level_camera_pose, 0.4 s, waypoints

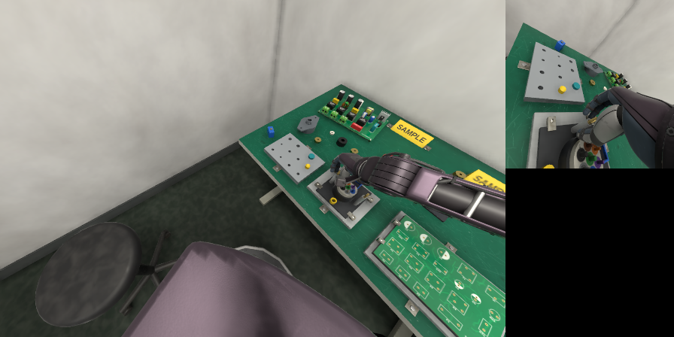R 255 442 262, 1 100 4, 6 -4 100, 23, tips 13 21 105, 20 57 106, 6 57 105, -8 34 54, -18 34 47. Base. Camera 1259, 0 84 54, 100 0 0
R564611316501600504506496600023t500500500i500500500m500500500r500500500l500500500 B500500500

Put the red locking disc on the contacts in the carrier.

R564605316501600504506495600022t500501500i500501500r500500501l501499503
